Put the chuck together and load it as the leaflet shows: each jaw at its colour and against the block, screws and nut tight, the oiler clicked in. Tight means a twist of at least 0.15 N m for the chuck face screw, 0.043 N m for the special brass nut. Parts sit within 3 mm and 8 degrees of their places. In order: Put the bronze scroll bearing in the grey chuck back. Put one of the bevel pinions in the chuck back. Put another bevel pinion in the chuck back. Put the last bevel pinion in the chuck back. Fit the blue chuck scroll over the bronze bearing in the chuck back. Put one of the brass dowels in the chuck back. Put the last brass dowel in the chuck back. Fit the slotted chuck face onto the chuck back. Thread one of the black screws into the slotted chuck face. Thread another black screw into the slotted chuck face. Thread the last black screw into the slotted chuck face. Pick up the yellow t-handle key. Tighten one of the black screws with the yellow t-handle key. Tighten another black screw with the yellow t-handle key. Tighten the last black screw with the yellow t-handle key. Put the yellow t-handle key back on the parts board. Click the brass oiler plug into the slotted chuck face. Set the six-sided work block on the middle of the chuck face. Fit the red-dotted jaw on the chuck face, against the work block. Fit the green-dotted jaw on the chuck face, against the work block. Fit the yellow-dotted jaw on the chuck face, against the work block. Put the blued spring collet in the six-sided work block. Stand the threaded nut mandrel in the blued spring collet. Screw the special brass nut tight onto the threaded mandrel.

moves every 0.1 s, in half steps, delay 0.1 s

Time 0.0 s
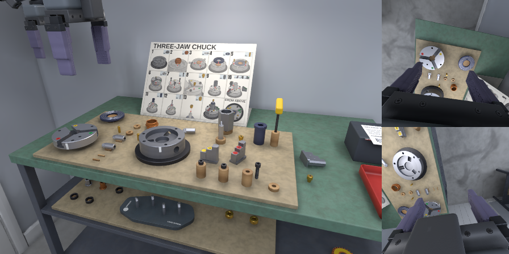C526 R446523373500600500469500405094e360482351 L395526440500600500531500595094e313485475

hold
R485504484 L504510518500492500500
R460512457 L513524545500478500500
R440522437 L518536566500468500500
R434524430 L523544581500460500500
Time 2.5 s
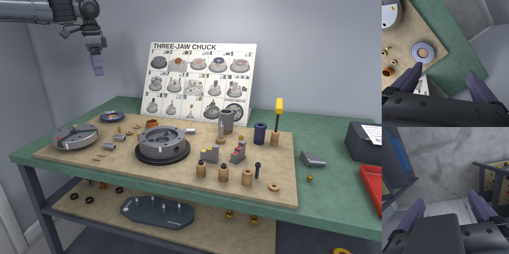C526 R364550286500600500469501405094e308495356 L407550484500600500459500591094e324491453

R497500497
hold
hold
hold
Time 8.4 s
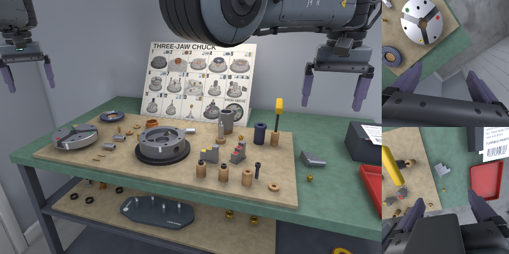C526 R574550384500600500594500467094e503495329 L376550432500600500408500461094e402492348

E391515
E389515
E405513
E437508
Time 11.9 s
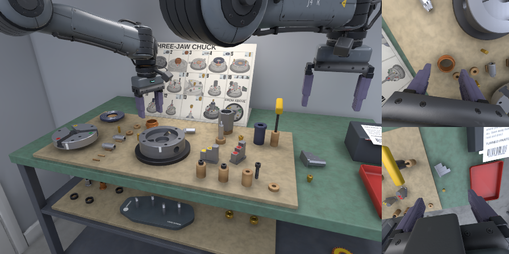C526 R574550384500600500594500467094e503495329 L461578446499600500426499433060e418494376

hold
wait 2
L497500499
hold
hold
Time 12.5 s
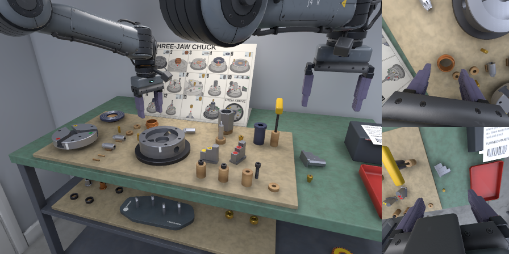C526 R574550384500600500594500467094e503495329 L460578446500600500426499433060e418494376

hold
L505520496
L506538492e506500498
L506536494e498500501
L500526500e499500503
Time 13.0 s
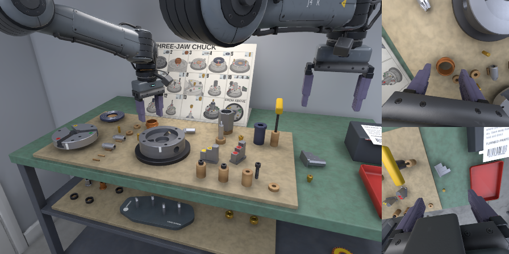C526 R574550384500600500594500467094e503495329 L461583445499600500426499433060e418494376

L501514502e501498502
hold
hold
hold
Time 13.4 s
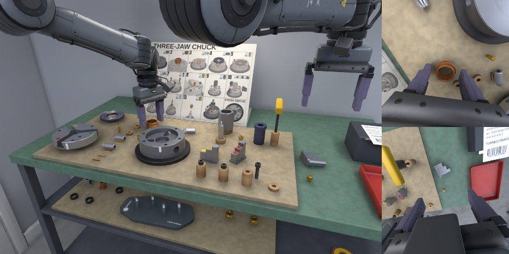C526 R574550384500600500594500467094e503495329 L461586445500600500426500433060e418494377

L500500500502500499460
L500500500500500500460
L500500500500500500460
hold
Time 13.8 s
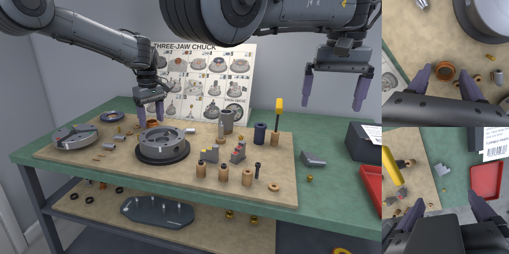C526 R574550384500600500594500467094e503495329 L461586445500600500426500433058e418494376

L499500498500500500460
L499500498500500500461
L500500500
hold
hold
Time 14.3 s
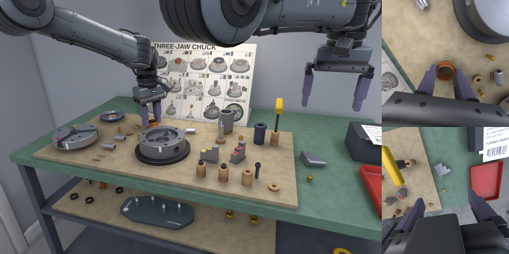C526 R574550384500600500594500467094e503495329 L461586445500600500426500433038e418494376

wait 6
L501500502
hold
hold
hold
L501478497
L503456490
L510446469
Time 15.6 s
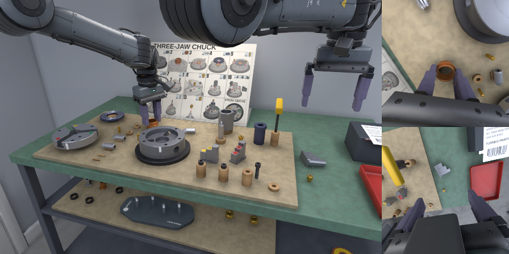C526 R574550384500600500594500467094e503495329 L461584445500600500426500433038e418494376

L521442444
L529444420
L533452408
L534474397
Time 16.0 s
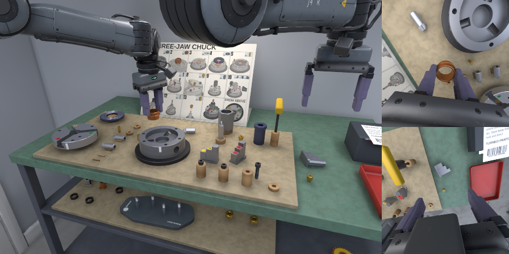C526 R574550384500600500594500467094e503495329 L465571434500600501426501433038e409496370

L533496395
L531510407
L525514428
L513508459
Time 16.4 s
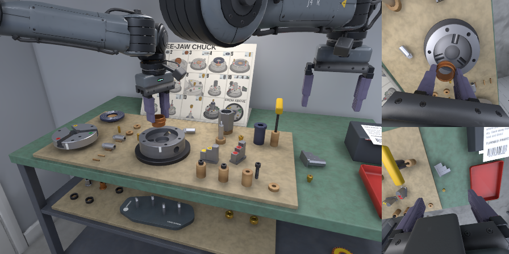C526 R574550384500600500594500467094e503495329 L473569410500600500426500433038e405495364

L504502488
hold
hold
L502510499
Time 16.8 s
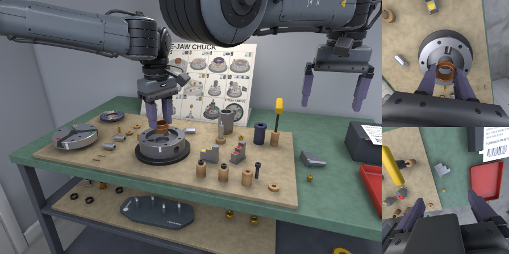C526 R574550384500600500594500467094e503495329 L474570407500600500426500433038e405495364

L502522499
L502526499
L502522499
L502516499
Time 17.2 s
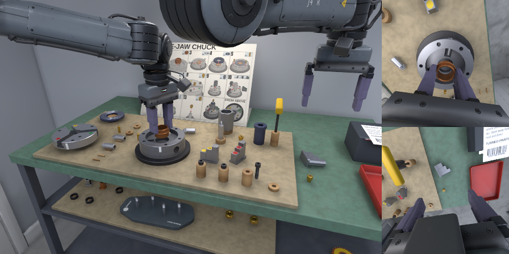C526 R574550384500600500594500467094e503495329 L475574406500600500426500433038e407495361

L500510500
L498508501
L500506500
L500504500
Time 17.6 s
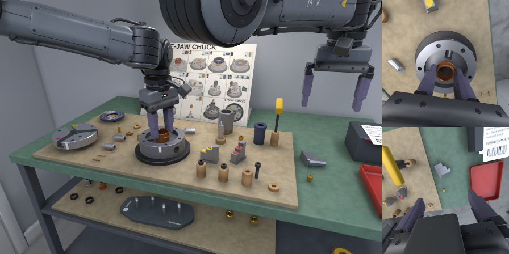C526 R574550384500600500594500467094e503495329 L475577406500600500426500433038e409494359

hold
hold
hold
L500510500
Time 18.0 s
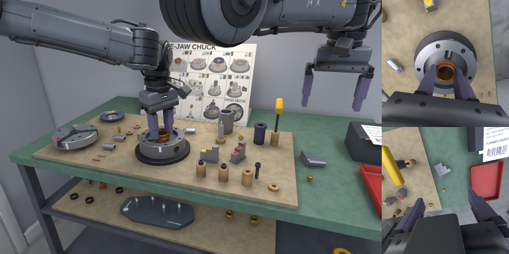C526 R574550384500600500594500467094e503495329 L475577406500600500426500433038e409494359

L500518500
L502514499
L500504500499500498512
hold
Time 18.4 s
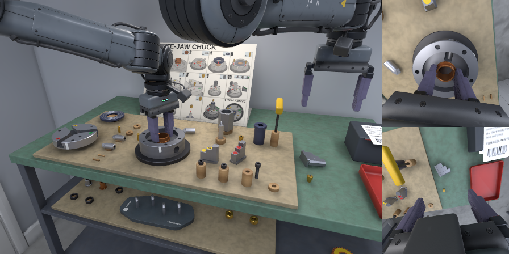C526 R574550384500600500594500467094e503495329 L475580406500600500426500433038e410494358

hold
hold
hold
L502502499
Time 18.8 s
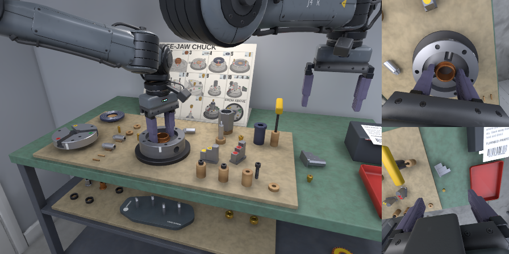C526 R574550384500600500594500467094e503495329 L474580406500600500426500433050e410494358

hold
hold
hold
L498480501
L494462502501498502484
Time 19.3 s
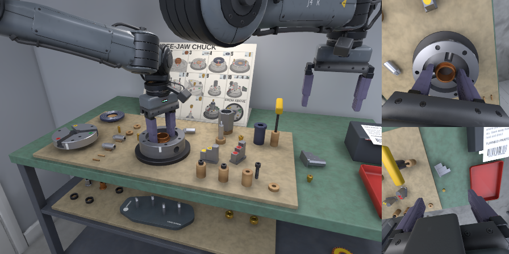C526 R574550384500600500594500467094e503495329 L475580406500600500426500433050e410494358

L473464503501490502500
L451476505500478500500
L423488504500466500500e453494470
L406500505500458500500e458488451
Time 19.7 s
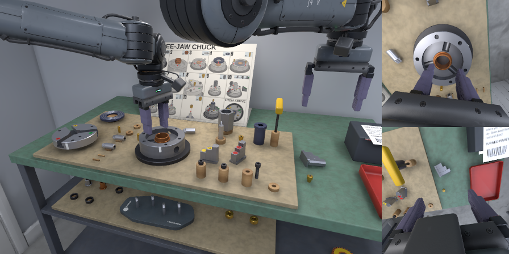C526 R574550384500600500594500467094e503495329 L467572407501600500434501425034e401494356

L399512508500456500500
L405520508500456500500
L420526507500460500500
L438528505501468502500
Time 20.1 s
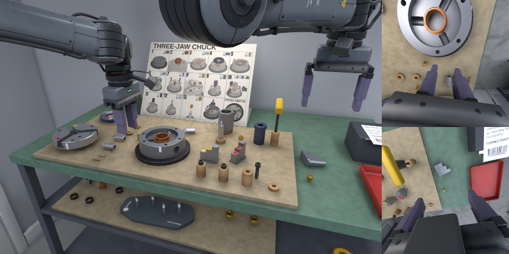C526 R574550384500600500594500467094e503495329 L446575409501600500463500407034e401489342

L466518501501482502500
L489506500
hold
hold
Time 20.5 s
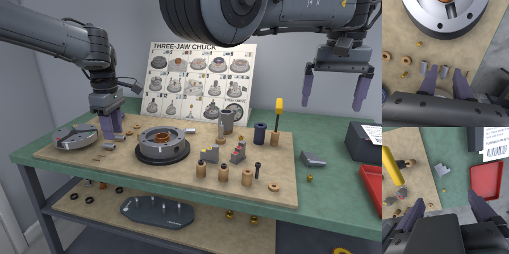C526 R574550384500600500594500467094e503495329 L439579409500600500474500403034e403488339

L502516499500506500500
L499532498500508500500e499502504
L501536497500506500500e493504509
L498534501e499504509
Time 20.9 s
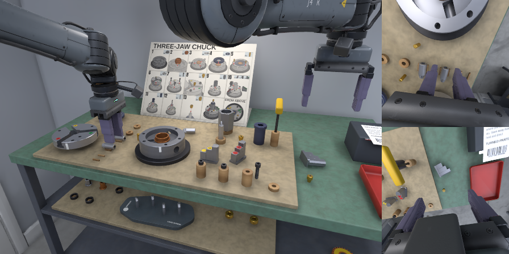C526 R574550384500600500594500467094e503495329 L439583409500600500470500405034e403488340

L500528500
L502520499
hold
L500502500
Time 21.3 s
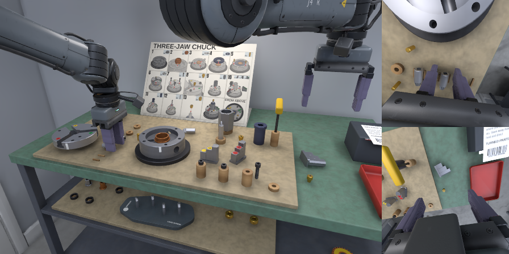C526 R574550384500600500594500467094e503495329 L439589409500600500469500405034e404489341

hold
L500500500500500500466
hold
hold
hold
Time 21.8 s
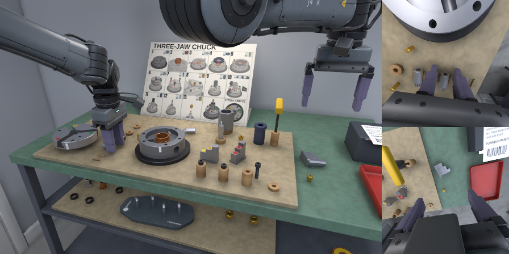C526 R574550384500600500594500467094e503495329 L439589409500600500470500405033e404489341

hold
hold
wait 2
Le490502501
Le471504508
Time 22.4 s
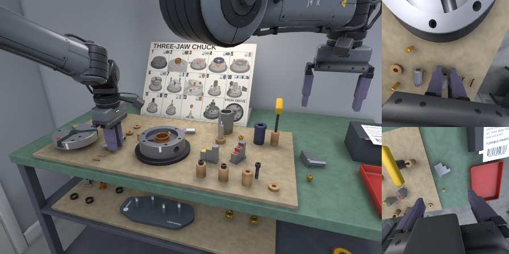C526 R574550384500600500594500467094e503495329 L439589409500600500470500405017e404489341

Le458506515
Le457506515
L500492500e462504511
L501474497e469498502
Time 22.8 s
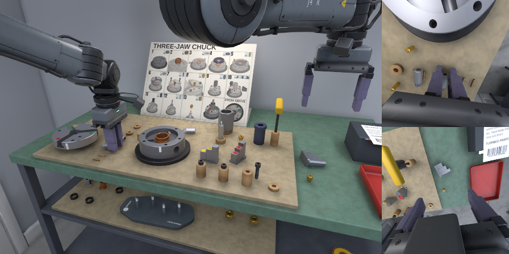C526 R574550384500600500594500467094e503495329 L439588409500600500470500405017e394490345

L513458493499502498500e469498502
L535450486500508500500e464502517
L556448478500514500500e466508537
L574448470500518500500
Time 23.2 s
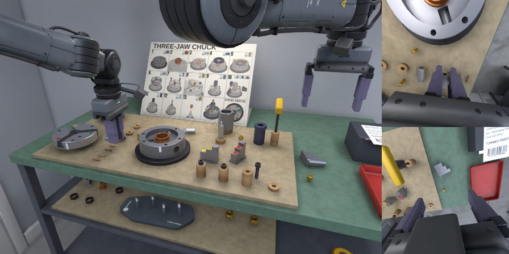C526 R574550384500600500594500467094e503495329 L443580407500600501467501406017e389490346

L584456462498520501500
L592470459498520501500
L595484458500520500500
L597492457500520500500
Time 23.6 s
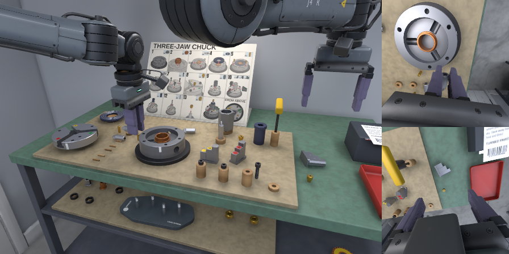C526 R574550384500600500594500467094e503495329 L464571398500600500452500412017e390495362

L597498457500520500500
L599498457499520498500
L596506458497522499500
L582528463498524501500
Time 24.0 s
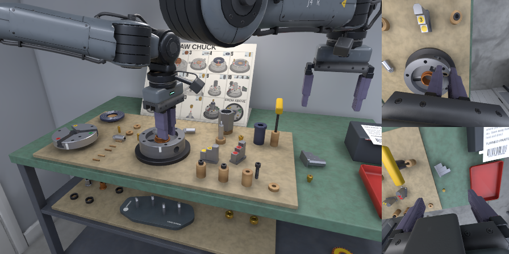C526 R574550384500600500594500467094e503495329 L485570389500600500439500421017e406496367

L559548475500524500500
L522558490499522498500
L494552502499514498500e504498492
L488530502
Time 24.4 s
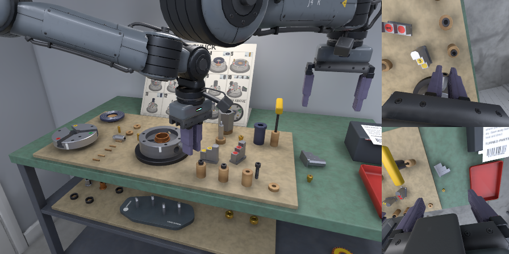C526 R575550384500600500594500467094e503495329 L496580384499600500427499432017e416494365

L494508502
hold
hold
L494500506500502500500
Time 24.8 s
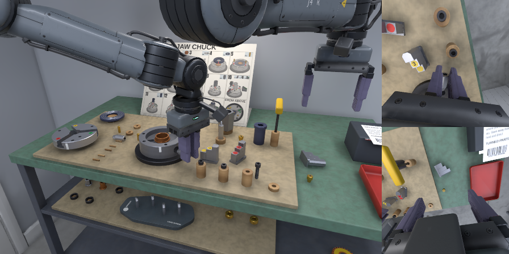C526 R574550384500600500594500467094e503495329 L494583385500600500426500433017e415494365

L488500513
L486500515
L488498515
L488500515
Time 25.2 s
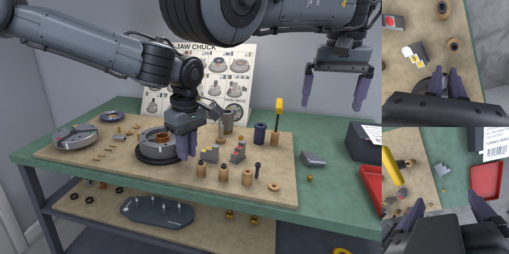C526 R574550384500600500594500467094e503495329 L492583387500600500425500434017e413495365

L486500514
L485500518
L487500517
L493500509
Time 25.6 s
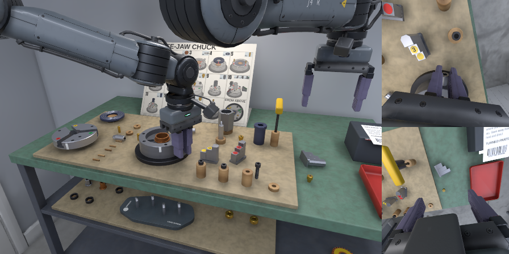C526 R574550384500600500594500467094e503495329 L489583391500600500425500434017e410495365

hold
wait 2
L501500502500500500510
L501500502500500500507
hold
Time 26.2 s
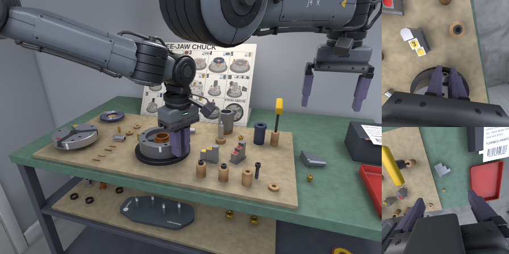C526 R574550384500600500594500467094e503495329 L488583391500600500425500434017e410495365

hold
L506500492
L517500481
L519500481
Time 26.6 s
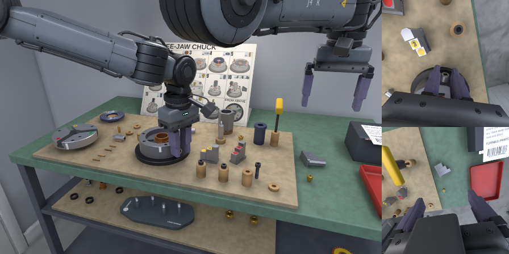C526 R574550384500600500594500467094e503495329 L489583390500600500425500434024e411495365

L509500490
hold
hold
L499500498500500500476
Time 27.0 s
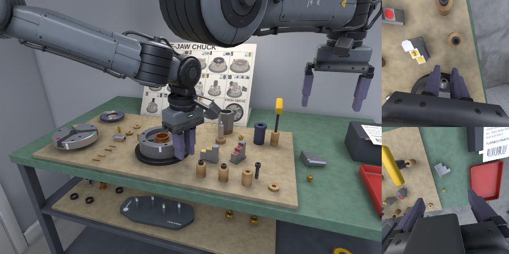C526 R574550384500600500594500467094e503495329 L491583388500600500425500434024e412495365

hold
L500500500
hold
hold
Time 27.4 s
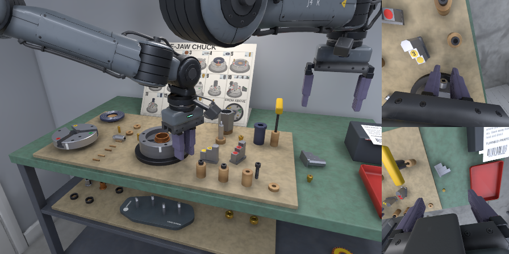C526 R574550384500600500594500467094e503495329 L491583388500600500425500434020e412495365

hold
L497500503
L491500510
L486500515
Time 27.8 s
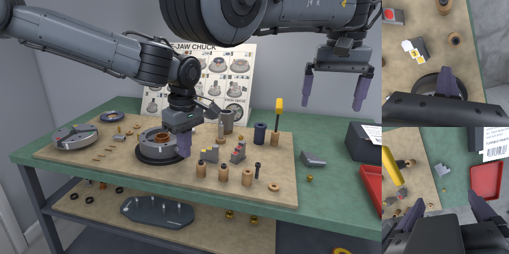C526 R574550384500600500594500467094e503495329 L491583389500600500425500434000e412495365

L485500518
L488500513
hold
hold
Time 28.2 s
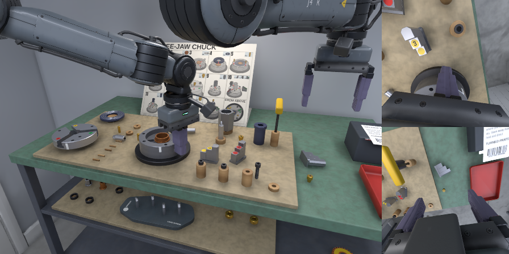C526 R574550384500600500594500467094e503495329 L488583392500600500425500434000e410495365

hold
L507482495
L512462492500506500534
L515458505500528500500
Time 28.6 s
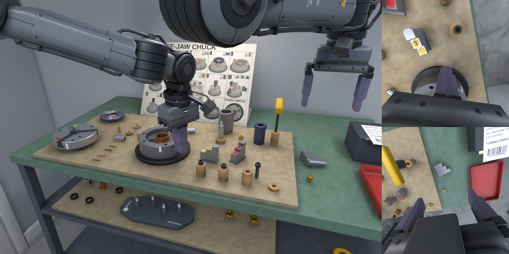C526 R574550384500600500594500467094e503495329 L489580391500600500425500434000e410495366

L512466528500552500500
L513478549500574500500
L514488559500590500500
L514494565500596500500
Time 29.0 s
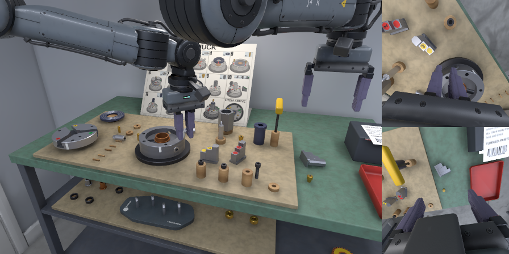C526 R574550384500600500594500467094e503495329 L492574400500600500401500483032e409496374

L512498566498596501500
L514500565498596501500
L516500564500596500500
L515500567500596500500
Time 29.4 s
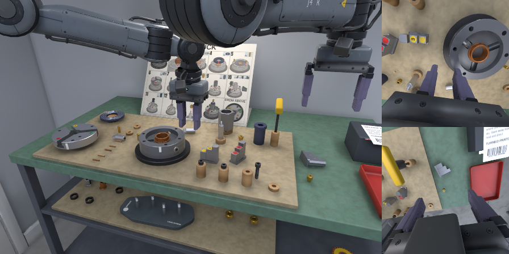C526 R574550384500600500594500467094e503495329 L495574414500600500416500555034e413495384

L512502566500596500500
L513510561499596498500e531480570
L513518555498594501500
L510522545498582501500
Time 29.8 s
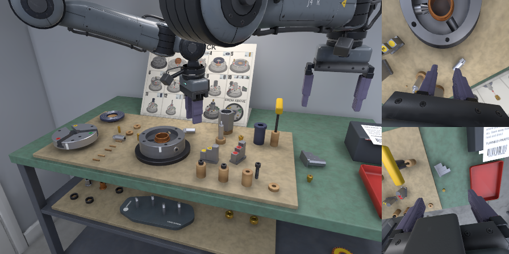C526 R574550384500600500594500467094e503495329 L498576428500600500475500597034e421490399

L509524533499564498500
L502518516500536500500
L500506506
hold
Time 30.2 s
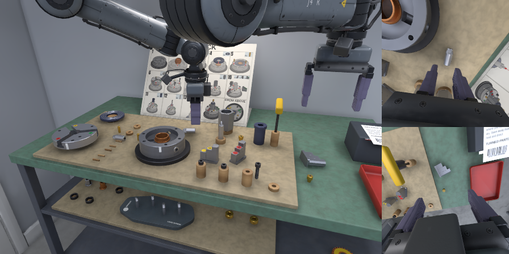C526 R574550384500600500594500467094e503495329 L499579433500600500506500600034e425487406

hold
L499514503500502500500
L498530505
L498534505
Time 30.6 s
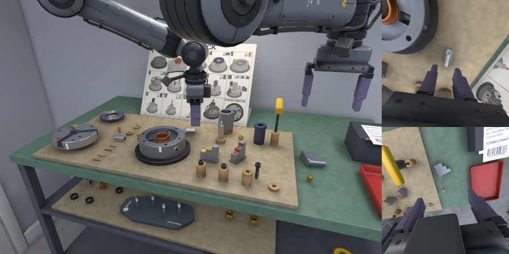C526 R574550384500600500594500467094e503495329 L499582433500600500506500600034e425486406

L499532503
L500528500
L500520500
L501510502
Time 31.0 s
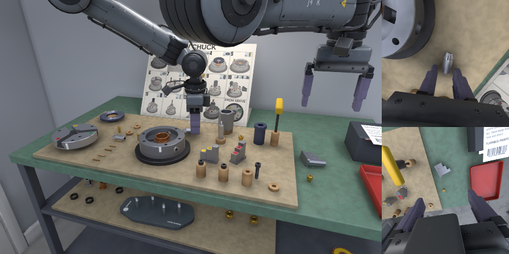C526 R574550384500600500594500467094e503495329 L499589434500600500506500600034e431484407

hold
hold
L499500498500500500466
hold
hold
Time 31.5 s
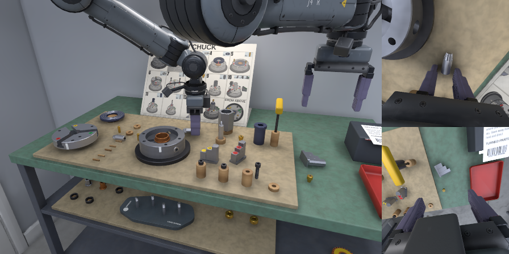C526 R574550384500600500594500467094e503495329 L499589434500600500506500600034e431484407

hold
hold
hold
hold
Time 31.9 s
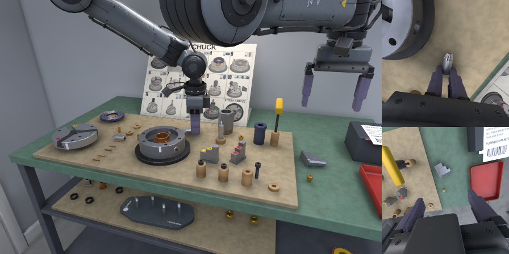C526 R574550384500600500594500467094e503495329 L499589434500600500506500600017e431484407

hold
L500480500500496500500
L496464499500486500500
L484470502500462500500
L473486501500434500500
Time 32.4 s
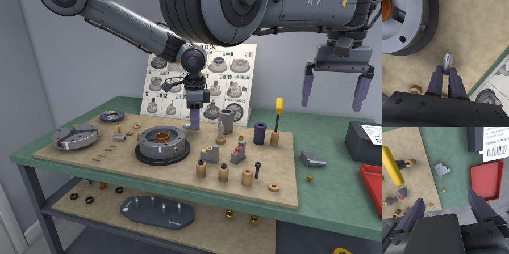C526 R574550384500600500594500467094e503495329 L498584434500600500498500600017e427486407

L466498501500416500500
L464502500500410500500
L464500500500408500500
L464500500500408500500
